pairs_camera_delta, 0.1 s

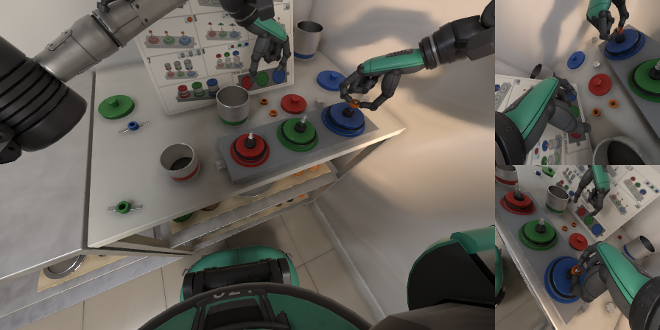R 267 -150 417, -13 61 78, -79 -54 29, 10, tips 17 30 106, 18 64 108, 6 45 63, -10 43 56, -22 42 51. L 53 -245 438, -3 49 87, -87 42 -26, 45, tips 15 -4 126, 15 -84 120, 6 -43 75, -10 -40 66, -21 -39 60. Base. Camera 351, 4 -49 -87

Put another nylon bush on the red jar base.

R: position x=+0 y=+6 z=+10 grip=-10 thumb thumb_x=+0 thumb_y=+4 thumb_z=-2 index index_x=+1 index_y=-5 index_z=-2 middle middle_x=+0 middle_y=+0 middle_z=+0 ring ring_x=+0 ring_y=+0 ring_z=+0 little little_x=+1 little_y=-1 little_z=+0 | L: position x=+0 y=+1 z=+2 rotation rx=+0.0 ry=+0.1 rz=+0.2 grip=-6 thumb thumb_x=+0 thumb_y=-3 thumb_z=-5 index index_x=+1 index_y=+10 index_z=-12 middle middle_x=+0 middle_y=+0 middle_z=+0 ring ring_x=+0 ring_y=+0 ring_z=+0 little little_x=+0 little_y=+0 little_z=+0 | base forward=+0 left=+0 turn_left=+0.0
